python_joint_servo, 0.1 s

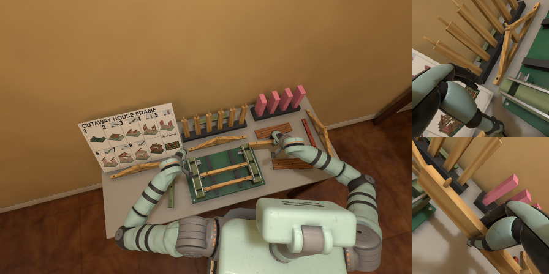R joints 54 38 -53 108 59 -91 79, 506 -70 118, 0 0 -100, 95 30 0, 8, tips 14 31 106, 18 53 106, 4 52 106. L joints -7 56 6 134 67 -88 55, 371 349 128, 0 0 -100, -100 5 0, 67, tips 12 0 105, 18 -79 105, 3 -79 105. Torso joints 252. Base. Camera 22 189 1175, 42 6 -91, 10 -99 -2
right.servo_j([0.936, 0.670, -0.923, 1.880, 1.026, -1.585, 1.387])
right.gripper.move(0.008)
right.move_thumb(0.014, 0.031, 0.106)
right.move_index(0.018, 0.053, 0.106)
right.move_middle(0.004, 0.052, 0.106)
left.servo_j([-0.119, 0.973, 0.105, 2.343, 1.172, -1.529, 0.959])
left.gripper.move(0.067)
left.move_thumb(0.012, 0.000, 0.105)
left.move_index(0.018, -0.079, 0.105)
left.move_middle(0.003, -0.079, 0.105)
torso.move(0.252)
base.move(0.000, 0.000, 0.000)

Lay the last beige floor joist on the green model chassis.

right.servo_j([0.999, 0.553, -0.953, 1.868, 1.054, -1.710, 1.490])
right.gripper.move(0.000)
right.move_thumb(0.013, 0.050, 0.098)
right.move_index(0.018, 0.047, 0.105)
right.move_middle(0.004, 0.039, 0.100)
left.servo_j([-0.120, 0.973, 0.106, 2.344, 1.172, -1.528, 0.958])
left.move_thumb(0.012, 0.001, 0.105)
left.move_index(0.018, -0.079, 0.106)
